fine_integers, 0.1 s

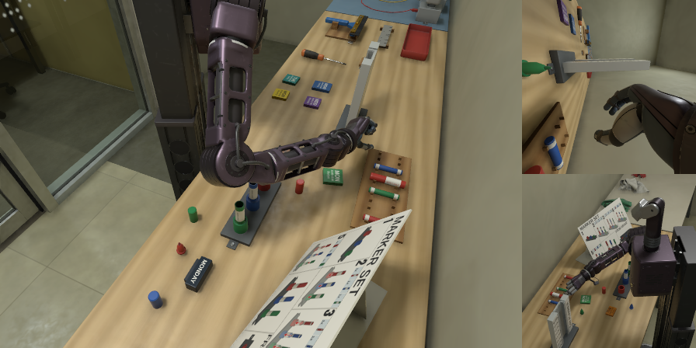R 426 -160 116, 82 16 -55, 13 88 45, 36, tips 13 15 104, 20 63 105, 5 63 105, -8 33 55, -18 33 50. Base. Camera 101 -842 695, 3 69 -73, 100 -2 2
42645,-16014,11634,4080,21517,4362,3558,1274,1509,10445,1993,6343,10491,534,6312,10470,-832,3335,5521,-1767,3256,5000,0,0,0

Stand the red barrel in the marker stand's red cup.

44008,-15788,9851,4710,23582,5167,3557,1268,1530,10443,1995,6330,10490,537,6317,10467,-837,3360,5458,-1743,3247,5005,12,-4,-1
